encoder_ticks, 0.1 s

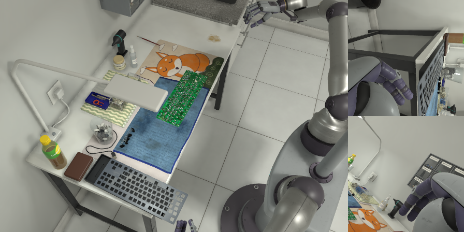R joints 53 40 78 -112 -80 48, 535 -517 203, 49 46 -74, 54 51 67, 33, tips 16 26 137, 25 76 137, 5 76 138, -14 78 134. L joints 80 53 128 -100 -73 116, 324 441 9, 59 -74 30, -69 -28 66, 34, tips 16 -26 137, 25 -76 138, 6 -76 137, -14 -77 134. Camera 177 759 1193, 31 -49 -81, -85 -53 0
2648,2498,2937,771,1136,2592,33,16,26,137,25,76,137,5,76,138,-14,78,134,2953,2649,3507,906,1218,3369,34,16,-26,137,25,-76,138,6,-76,137,-14,-77,134

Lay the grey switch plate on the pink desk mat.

2648,2498,2936,771,1136,2591,33,16,26,137,24,76,137,5,76,138,-14,78,134,2944,2649,3513,923,1217,3361,33,17,-26,136,25,-76,138,5,-77,138,-14,-78,134
